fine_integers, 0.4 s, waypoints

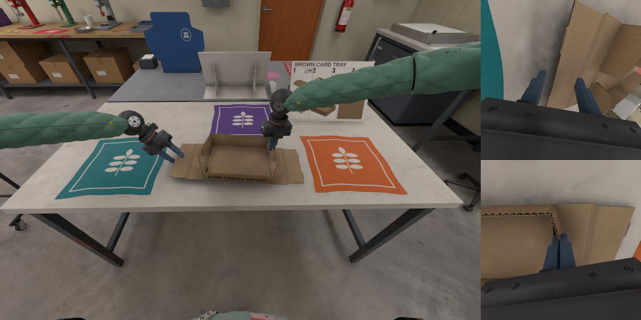R 745 -135 56, -4 6 -100, 17 -98 -6, 2. L 699 268 39, -1 -58 -82, -1 -82 58, 49. Base. Head 0 45. Camera 145 2 586, 70 0 -71, 0 -100 0
74463,-13521,5614,-30689,-2698,464,187,69867,26817,3876,25260,-207,-30,4887,0,0,0,-11,7838

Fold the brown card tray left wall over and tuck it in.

74473,-13510,5616,-30649,-2692,432,0,69857,25471,3807,24106,-192,-56,4887,2,1,-2,-16,7818
